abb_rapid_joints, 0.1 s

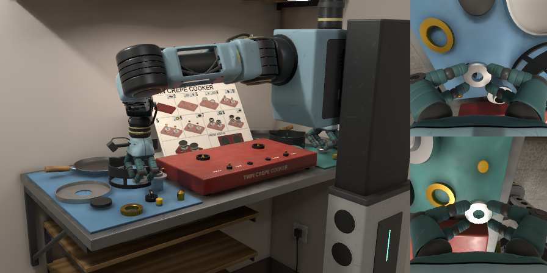R joints 24 95 -55 135 -110 65 45, 294 -333 51, 1 0 -100, -100 -2 -1, 22, tips 19 -19 108, 19 19 108, -19 22 109, -19 -22 109. L joints 75 88 -98 119 -103 70 23, 362 380 57, 1 1 -100, 99 -17 1, 25, tips 19 19 108, 19 -23 109, -19 -23 109, -19 19 108. Torso joints 713. Base. Camera -664 938 464, 77 -59 -23, -60 -80 1
T_ROB_R: MoveAbsJ [24.1,95.1,-55.5,135.3,-110.3,64.7,45.3], vmax, fine, tool0;
T_ROB_R: g_MoveTo 22.4;
T_ROB_R: Set_thumb [18.6,-19.2,108.4];
T_ROB_R: Set_index [18.6,19.4,108.3];
T_ROB_R: Set_middle [-18.6,22.5,108.8];
T_ROB_R: Set_ring [-18.6,-22.4,108.6];
T_ROB_L: MoveAbsJ [74.9,87.9,-98.3,118.5,-102.8,69.7,23.3], vmax, fine, tool0;
T_ROB_L: g_MoveTo 25.5;
T_ROB_L: Set_thumb [18.6,19.1,108.5];
T_ROB_L: Set_index [18.6,-22.5,108.5];
T_ROB_L: Set_middle [-18.6,-22.7,108.7];
T_ROB_L: Set_ring [-18.6,19.0,108.4];
Set_torso [713.5];
Set_base [0.0,0.0,0.0];

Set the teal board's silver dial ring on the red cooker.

T_ROB_R: MoveAbsJ [27.6,87.6,-51.0,138.1,-109.3,76.0,50.7], vmax, fine, tool0;
T_ROB_R: g_MoveTo 7.3;
T_ROB_R: Set_thumb [18.6,-16.0,106.8];
T_ROB_R: Set_index [18.6,14.3,106.2];
T_ROB_R: Set_middle [-18.6,17.3,106.6];
T_ROB_R: Set_ring [-18.6,-17.5,106.5];
T_ROB_L: MoveAbsJ [76.1,83.8,-96.8,128.5,-104.7,74.8,37.0], vmax, fine, tool0;
T_ROB_L: g_MoveTo 10.7;
T_ROB_L: Set_thumb [18.6,16.0,106.3];
T_ROB_L: Set_index [18.6,-16.1,106.0];
T_ROB_L: Set_middle [-18.6,-16.8,105.6];
T_ROB_L: Set_ring [-18.6,13.5,105.9];
